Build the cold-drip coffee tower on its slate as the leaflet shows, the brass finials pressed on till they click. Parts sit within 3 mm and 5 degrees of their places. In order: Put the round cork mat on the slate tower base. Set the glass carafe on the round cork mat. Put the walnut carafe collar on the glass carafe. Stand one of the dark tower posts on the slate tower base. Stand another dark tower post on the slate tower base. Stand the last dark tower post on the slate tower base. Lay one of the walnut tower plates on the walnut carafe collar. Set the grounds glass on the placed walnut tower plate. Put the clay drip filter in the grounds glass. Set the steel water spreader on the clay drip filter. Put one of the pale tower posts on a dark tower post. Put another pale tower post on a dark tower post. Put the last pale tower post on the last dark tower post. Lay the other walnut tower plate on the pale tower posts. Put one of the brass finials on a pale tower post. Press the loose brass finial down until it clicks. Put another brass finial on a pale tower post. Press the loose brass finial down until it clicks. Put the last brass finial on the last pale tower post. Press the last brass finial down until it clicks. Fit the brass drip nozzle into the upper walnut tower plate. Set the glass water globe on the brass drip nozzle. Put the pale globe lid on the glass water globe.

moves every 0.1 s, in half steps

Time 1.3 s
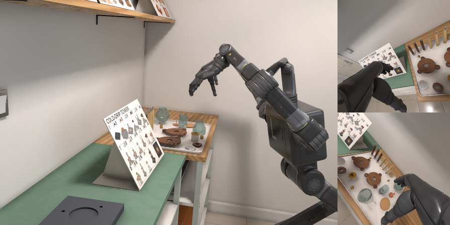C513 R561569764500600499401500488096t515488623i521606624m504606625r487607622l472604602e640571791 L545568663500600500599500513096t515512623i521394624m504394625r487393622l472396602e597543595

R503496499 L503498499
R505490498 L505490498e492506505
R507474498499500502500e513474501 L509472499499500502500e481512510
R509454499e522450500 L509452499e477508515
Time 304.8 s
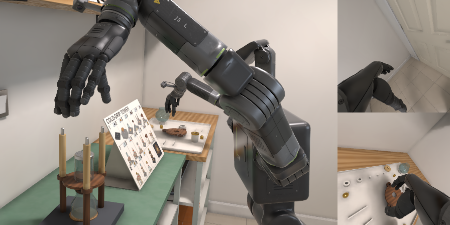C513 R510606717499600501466498594057t515511625i524583625m506583625r490540566l478539559e586583658 L466529397500600500544501590096t515512623i521394624m504394625r487393622l472396602e542526415

R526534605503520499500
R527538603502520501500
R525546600502520501500
R523554595502518501500
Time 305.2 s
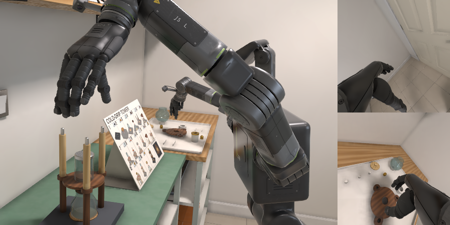C513 R515616738500600501479499598057t515511625i524583625m506583625r490540566l478539559e579579659 L466529397500600500544501590096t515512623i521394624m504394625r487393622l472396602e542526415

R521560583502516501500
R517566567502512501500
R510558545502508501500
R505544526504506500500
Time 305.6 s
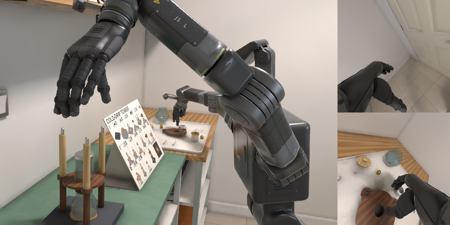C513 R519629751500600501487499599057t515511625i524583625m506583625r490540566l478539559e564576658 L466529397500600500544501590096t515512623i521394624m504394625r487393622l472396602e542526415

R500530511
R499518502
R499508497
hold
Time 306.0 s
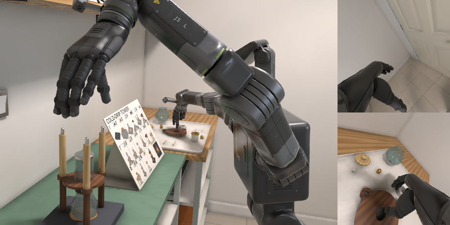C513 R519633752500600502488498599057t515511625i524583625m506583625r490540566l478539559e560577657 L466529397500600500544500590096t515512623i521394624m504394625r487393622l472396602e542526415

hold
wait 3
R498496495
hold
hold
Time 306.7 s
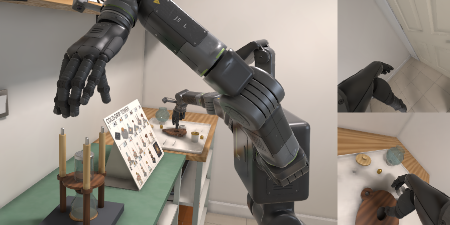C513 R518633751500600502488498599057t515511625i524583625m506583625r490540566l478539559e560577657 L466529397500600500544500590096t515512623i521394624m504394625r487393622l472396602e542526415

hold
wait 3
R500506494499500502500
R501516492
R502522494
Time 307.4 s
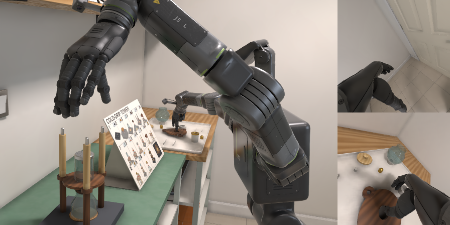C513 R518636751499600502488498599057t515511625i524583625m506583625r490540566l478539559e561578658 L466529397500600500544500590096t515512623i521394624m504394625r487393622l472396602e542526415

R501522496t500504500i500497500m500497500
R500514496t500506500i500495500m500495500
R500506496i500495500m500495500
Rt500505500i500495500m500495500
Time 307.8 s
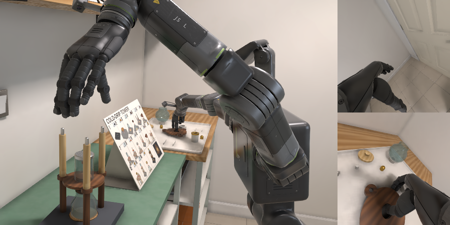C513 R518639750499600502488498599047t515516625i524578625m506578626r490540566l478539559e561579658 L466529397500600500544500590096t515512623i521394624m504394625r487393622l472396602e542526415

Ri500495500m500495500
R501498498t500504500i500495500m500495500
Rt500500499i500498500m500495500
Rt500502500m500499500
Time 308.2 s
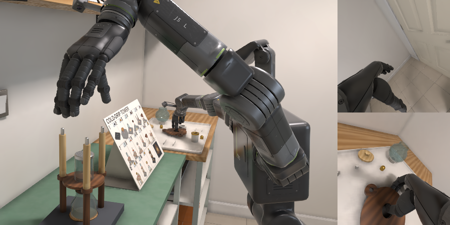C513 R518639751500600502488498599042t515517625i524575625m506573626r490540566l478539559e560579657 L466529397500600500544500590096t515512623i521394624m504394625r487393622l472396602e542526415

Rt501511498i500496499m500496498r500500499l501500499
Rt501520496i499492498m500493497r500500497l501500497
Rt502525494i499489498m500490497
Rm500489497r500500497l501500497
R503488499i499488498m500488497r500500497l501501498
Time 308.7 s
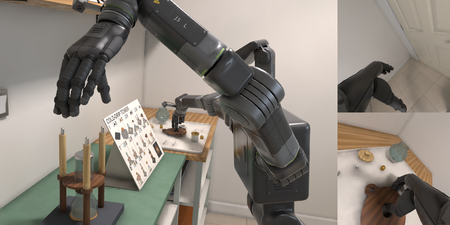C513 R518639751500600502488498599039t515520624i524574625m506573625r490540563l479539556e560579657 L466529397500600500544500590096t515512623i521394624m504394625r487393622l472396602e542526415

R501478498l501501498
R501462487498498499500r500500497l500500498
R498446471498494499500
R497436454499490502500r500501497l500500498
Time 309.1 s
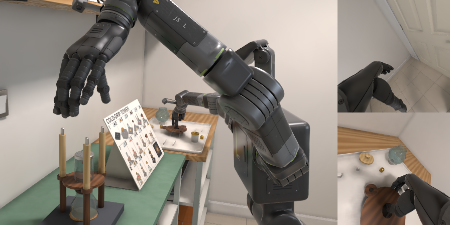C513 R518633748500600501486499599039t515520624i524573625m507573625r490540559l479540554e566577658 L466529397500600500544500590096t515512623i521394624m504394625r487393622l472396602e542526415

R495438431499486502500
R495446414500482500500
R492454400500478500500r500501498l500501499e583524496
R489460391498476499500e572526492
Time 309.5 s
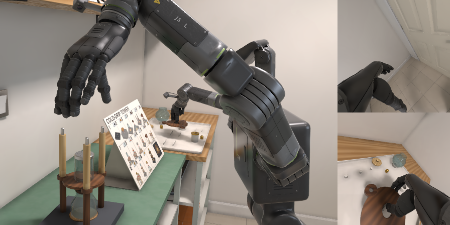C513 R516621733499600502474497597039t515520624i524573625m507573625r490541557l479540552e586581659 L466529397500600500544500590096t515512623i521394624m504394625r487393622l472396602e542526415

R489466386498476499500e560522489
R487468383498474499500r500502499l500501499e551516490
R488470382496474499500e545514490
R488472382496474499500
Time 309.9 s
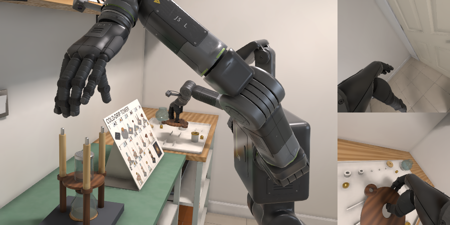C513 R514615710498600503459497591039t515520624i524573625m507573625r490543556l478542551e597585656 L466528397500600500544501590096t515512623i521394624m504394625r487393622l472396602e542526415

R488472382496474499500
R486470381496472499500
R486470383496474499500e511506498
R486470383498474499500e500506500
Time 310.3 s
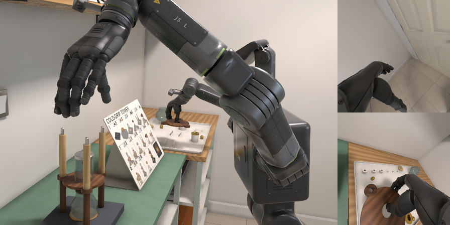C513 R512609686498600502443497582039t515520624i524573625m507573625r490543556l478542551e601586655 L466529397500600500544501590096t515512623i521394624m504394625r487393622l472396602e541526415

R483470384498474499500e492502503
R479472382496472499500e483494506
R475470383496472499500e470490510
R473470387497474497500e461488513
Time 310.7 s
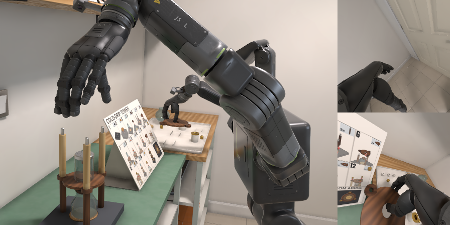C513 R508602663498600502429497570039t515520624i524573625m507573625r490543556l478542551e599586656 L466528397500600500544501590096t515512623i521394624m504394625r487393622l472396602e542526415

R472470386499474497500e449484515
R469470387498474499500
R466470388496472499500
R464468389496474499500
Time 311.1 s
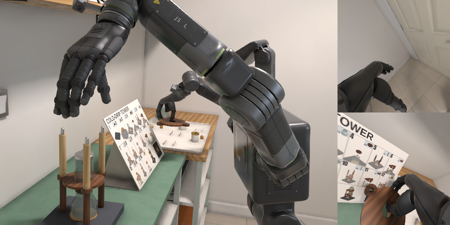C513 R501596641498600501418497556039t515520624i524573625m507573625r490543556l478542551e588582658 L466529397500600500544500590096t515512623i521394624m504394625r487393622l472396602e541526415

R461470390499474497500
R460470392500474500500
R459468396500474500500
R457468395498474499500
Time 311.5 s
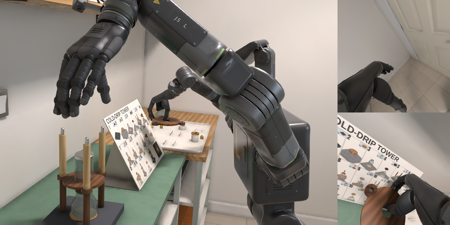C513 R493590619498600501409498540039t515520624i524573625m507573625r490543556l478542551e569574659 L466529397500600500544501590096t515512623i521394624m504394625r487393622l472396602e541526415

R455468396498474499500
R455468396500476500500e406452472
R455468395500476500500
R456466397499476502500
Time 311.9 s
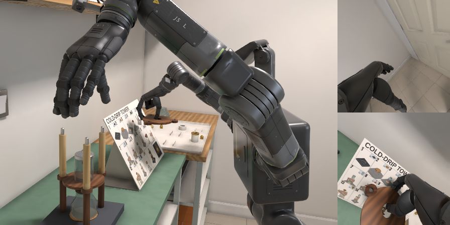C513 R483584597499600501403498524039t515520624i524573625m507573625r490543556l478542551e549564653 L466529397500600500544501590096t515512623i521394624m504394625r487393622l472396602e542526415

R457468395498474499500
R456468397500474500500
R456468397499474502500
R458468398499476502500e430464438
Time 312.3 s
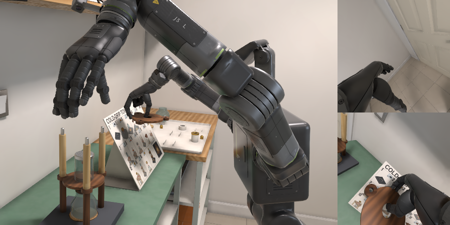C513 R474578576499600500400499505039t515520624i524573625m507573625r490543556l478542551e531557642 L466529396500600500544500590096t515512623i521394624m504394625r487393622l472396602e542526415

R458468398499476502500e434466433
R456466397499474502500e438468428
R456468397497474501500e440474423
R456466397497476501500e445476421
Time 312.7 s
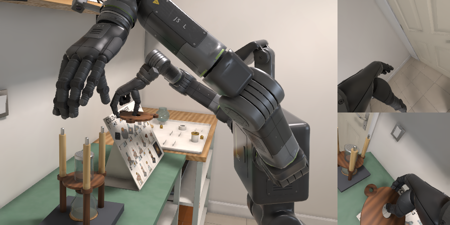C513 R464572554499600500401499487039t515520624i524573625m507573625r490543556l478542551e517550627 L466529396500600500544500590096t515512623i521394624m504394625r487393622l472396602e542526415

R458468400499476502500e451476416
R457468402499476502500
R456466399499474502500t503524494m499489496
R456466399499474502500
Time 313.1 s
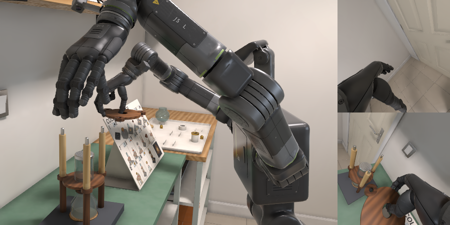C513 R455566533499600499405499470039t515520624i524573625m507573625r490543556l478542551e508546609 L466529396500600500544500590096t515512623i521394624m504394625r487393622l472396602e542526415

R456468399499476502500
R458468400499476502500
R458468400499474502500e487480390
R457470402499474502500e496478383
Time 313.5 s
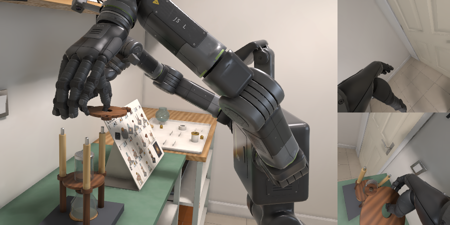C513 R446560511500600499412499453039t516519624i524573625m506572625r490543556l478542551e502543587 L466529396500600500544500590096t515512623i521394624m504394625r487393622l472396602e542526415

R455476405499476502500e504486375
R459488411499478502500e512490370
R465508424499482502500e517496384
R473526442499486504500
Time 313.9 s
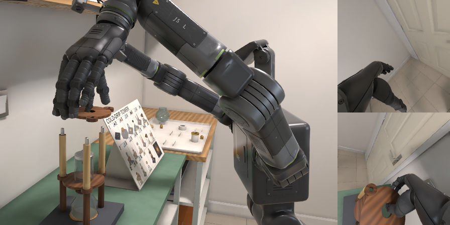C513 R437558492500600500420500440039t516519624i524573625m506572625r490543556l478542551e505540562 L466529396500600500544500590096t515512623i521394624m504394625r487393622l472396602e542526415

R484536470499492502500
R493538491
R499526502
R503514503497500501500
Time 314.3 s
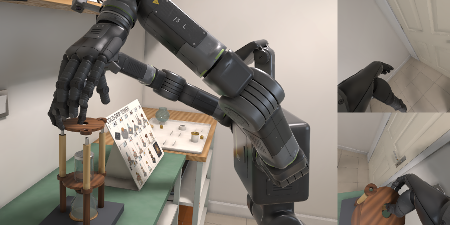C513 R435566488499600499423499437039t516519624i524573625m506572625r490543556l478542551e504544558 L466529396500600500544500590096t515512623i521394624m504394625r487393622l472396602e542526415

R503504503t501524494m500490497
R503502503
hold
hold
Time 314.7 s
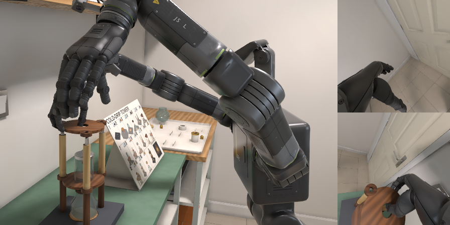C513 R435567488499600499423498437039t516519624i524573625m506572625r490543556l478542551e503545559 L466529396500600500544500590096t515512623i521394624m504394625r487393622l472396602e542526415

hold
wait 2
R504496506
R505498508
hold
